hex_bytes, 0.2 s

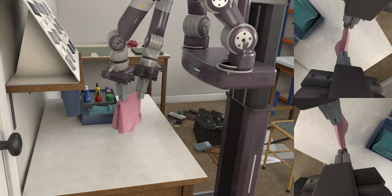R -17 397 1109, -22 94 -25, -77 -2 63, 6. L -79 379 1032, 9 99 14, 78 2 -62, 2. Base. Camera 574, 1 35 94, 100 -3 0

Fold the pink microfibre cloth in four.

7AE9447C186481067EF1C8797507EE8797D76AAFBE800800800
